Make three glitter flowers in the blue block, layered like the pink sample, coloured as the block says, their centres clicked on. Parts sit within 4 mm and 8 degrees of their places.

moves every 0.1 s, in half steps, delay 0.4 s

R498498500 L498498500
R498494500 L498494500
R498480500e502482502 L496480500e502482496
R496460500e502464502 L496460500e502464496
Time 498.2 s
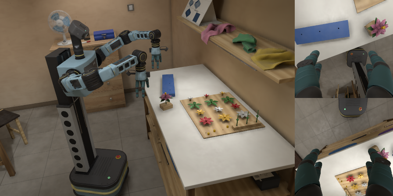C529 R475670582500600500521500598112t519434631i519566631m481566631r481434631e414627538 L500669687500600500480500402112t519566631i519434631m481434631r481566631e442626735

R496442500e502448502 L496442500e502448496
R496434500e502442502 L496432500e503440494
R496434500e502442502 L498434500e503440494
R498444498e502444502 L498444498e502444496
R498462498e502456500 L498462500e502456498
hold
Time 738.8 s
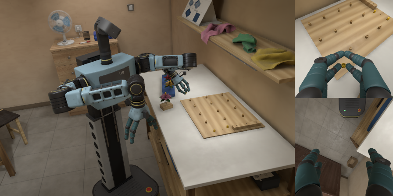C529 R478655458500600500576500565112t519434631i519566631m481566631r481434631e402612461 L549708650559577475462500408000t519507631i519494630m481487632r481512632e548634604

L465478639502446501500
L466478637502446501500
L466478637503446499500
L466478637503446499500
L465478639503446499500
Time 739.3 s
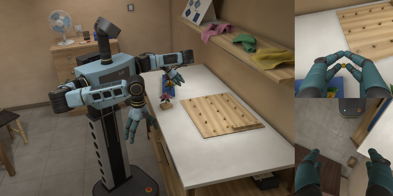C529 R478655458500600500576500565112t519434631i519566631m481566631r481434631e402612461 L543704678564577497496500400000t519507631i519494630m481487632r481512632e545634621

L465480639503448499500
L466484637503448499500
L466490637503446499500
L466494637502446501500
L466498637503446499500
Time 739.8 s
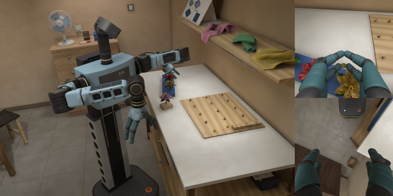C529 R478655458500600500576500565112t519434631i519566631m481566631r481434631e402612461 L537700703561577518528500404000t519507631i519494630m481487632r481512632e541635631

L467500635503448499500
L470500627503450499500
L475500605503458499500
L481500579503468499500
L488498546503480499500
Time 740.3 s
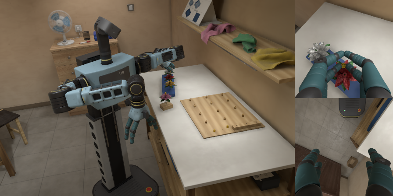C529 R478655458500600500576500565112t519434631i519566631m481566631r481434631e402612461 L529699733550577539562500422000t519507631i519494630m481487632r481512632e531635646

hold
hold
hold
hold
hold
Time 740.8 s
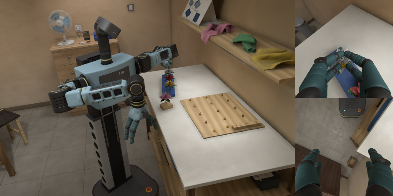C529 R478655458500600500576500565112t519434631i519566631m481566631r481434631e402612461 L525699751539577550579500438000t519507631i519494630m481487632r481512632e524635653

hold
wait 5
L504500509
L511500518
L513500521
L512502520
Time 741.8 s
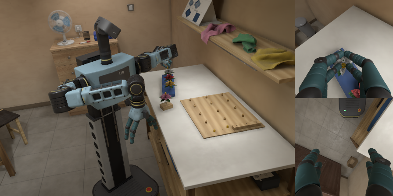C529 R478655458500600500576500565112t519434631i519566631m481566631r481434631e402612461 L525699751539577551579500439000t519507631i519494630m481487632r481512632e524635653

L507502513
L501504507
L499504502
L498506499
L498506499
